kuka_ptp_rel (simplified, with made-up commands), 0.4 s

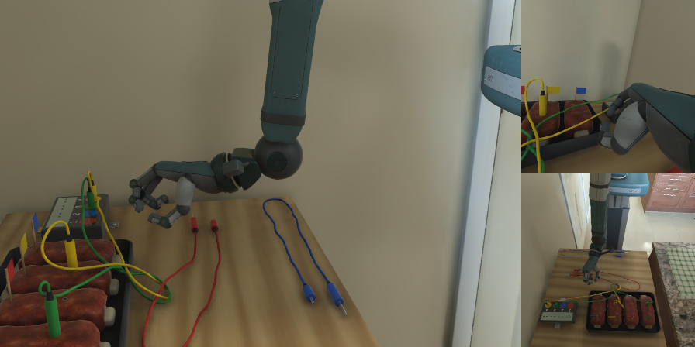R joints 10 70 104 -63 38, 676 -77 78, 64 26 -73, 69 -62 38, 6, tips 18 32 107, 18 62 108, 7 44 75. Torso joints 810. Base. Camera 583 795 444, -10 -94 -32, -99 11 0

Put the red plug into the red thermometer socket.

PTP_REL {A1 2.89, A2 -3.34, A3 3.29, A4 5.11, A5 -15.48}
GRIP(6.9)
